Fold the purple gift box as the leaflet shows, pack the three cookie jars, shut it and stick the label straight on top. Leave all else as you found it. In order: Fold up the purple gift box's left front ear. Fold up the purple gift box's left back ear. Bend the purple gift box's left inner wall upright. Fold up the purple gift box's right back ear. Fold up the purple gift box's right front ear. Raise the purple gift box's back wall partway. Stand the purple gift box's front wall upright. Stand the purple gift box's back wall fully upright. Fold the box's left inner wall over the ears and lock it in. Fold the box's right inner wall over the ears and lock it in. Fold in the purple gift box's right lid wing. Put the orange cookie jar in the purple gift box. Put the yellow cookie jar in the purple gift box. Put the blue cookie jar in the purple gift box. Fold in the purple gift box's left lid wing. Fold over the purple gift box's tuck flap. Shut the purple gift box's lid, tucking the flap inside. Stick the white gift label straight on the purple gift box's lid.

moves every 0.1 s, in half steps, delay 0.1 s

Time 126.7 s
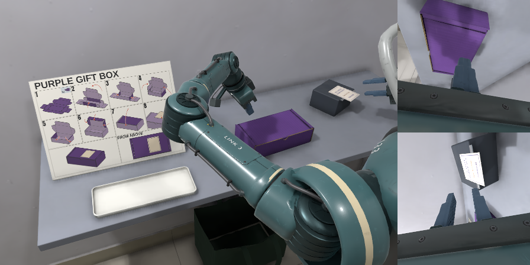C538 R645643496439542567526591468030e721602400 L541647464542588520461497592000e492592383

R513502510508500502500
hold
hold
hold
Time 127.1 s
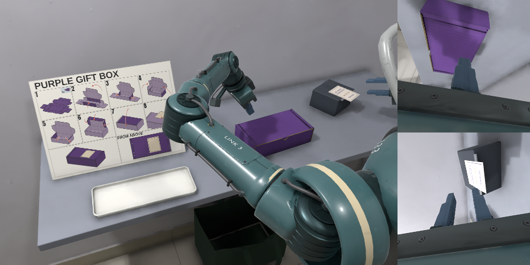C538 R648643498438537569525593473030e721603399 L541647464543588520461498592000e492592383

hold
R499500498
R500500496
R501500494
R500500496
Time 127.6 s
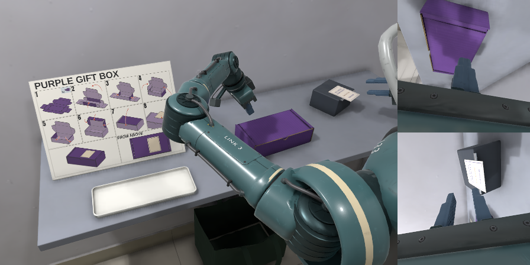C538 R648643497438537569525593473030e722603398 L541647464543588520461498592000e492592383

R499500498
hold
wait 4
Re501508497 Le498500501
hold
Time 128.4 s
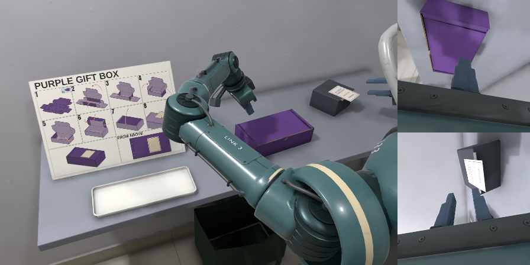C538 R648643497438537569525593473030e722603398 L541647464543588520461498592000e492592383

hold
Re501508497 Le498500501
hold
hold
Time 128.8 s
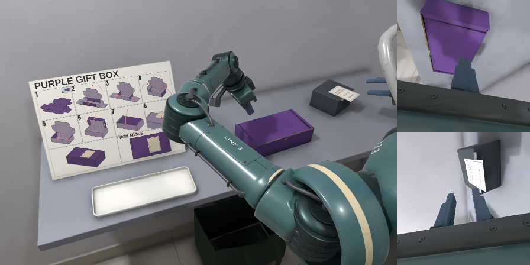C538 R648643497438537569525593473030e722605398 L541647464543588520461498592000e492592383

hold
Re499500498
hold
R500500500
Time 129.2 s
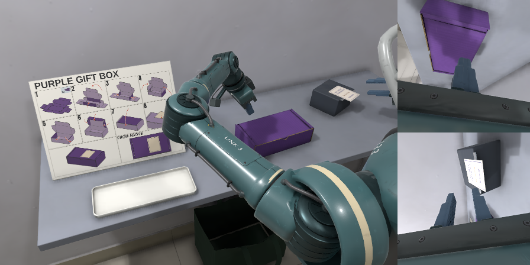C538 R648643497438537569525593473030e722605398 L541647464543588520461498592000e492592383

hold
hold
Re501524494 Le499500498
hold
Re500528493 Le498500501
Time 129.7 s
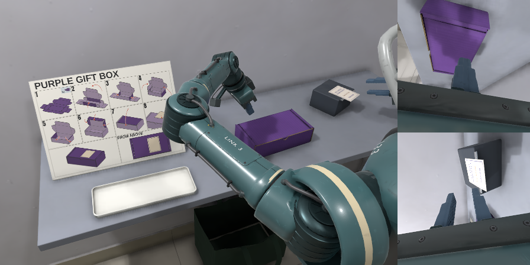C538 R647643497438537569525593473030e722606398 L541647464543588520461498592000e492592383

R503498501
Re499530494
hold
Re500524493
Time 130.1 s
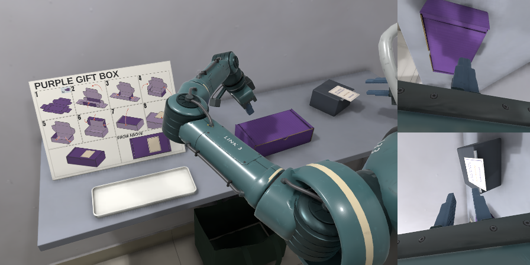C538 R647643497438537569525593473030e722609397 L541647464543588520461498592000e492592383

R500498500502500499500e498526497
R498500501e498526497
Re497532495
R499516503502500503500
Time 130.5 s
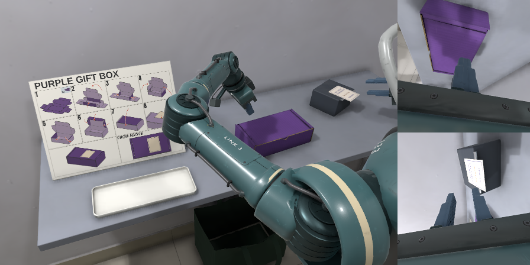C538 R648643497438537569526593473030e722615396 L541647464543588520461498592000e492592383

R499544503507500507500e490552492
R496560509511502510500e482574490
R492564514511502510500
R486548523511502510500
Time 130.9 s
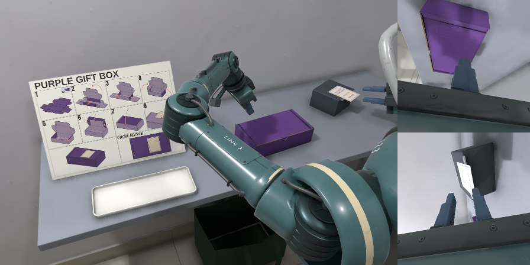C538 R647653498437530572520595478030e719627394 L541647464543588520461498592000e492592383

R479528531510502508500
R478508530508500505500
R482502520504500502500
R488500512
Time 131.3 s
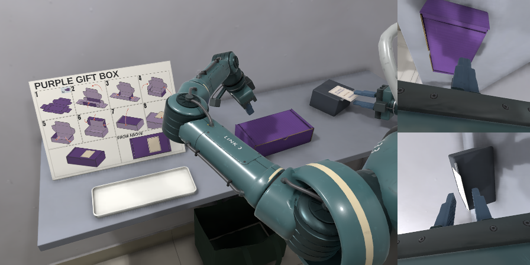C538 R643658504436522574515597484030e711643395 L541647464543588520461498592000e492592383

hold
hold
hold
R500500500500500500470
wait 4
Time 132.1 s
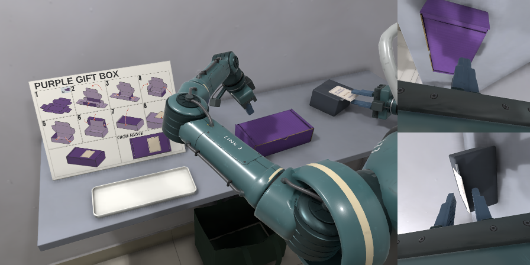C538 R642658505436522574515598484030e709644397 L541647464543588520461498592000e492592383

hold
hold
hold
hold
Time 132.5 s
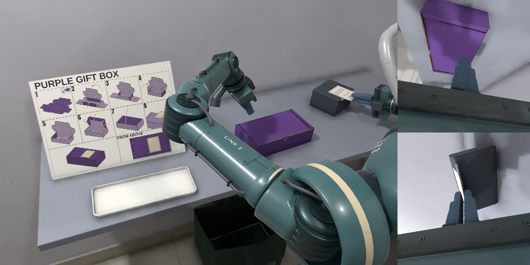C538 R642658505436522574515598484001e709644397 L541647464543588520461498592000e492592383

hold
hold
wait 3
R507496493
R514486484
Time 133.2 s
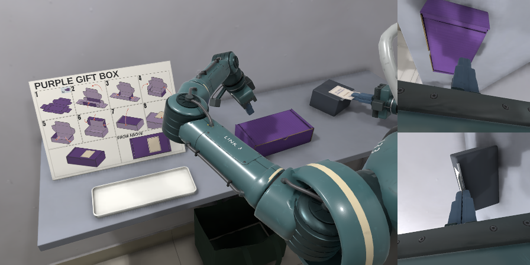C538 R642657505436521574515598484000e709644397 L541647464543588520461498592000e492592383

R525466473
R527456467e543444478
R509464473499502498500e539436490
R492476479499504498500e531428504
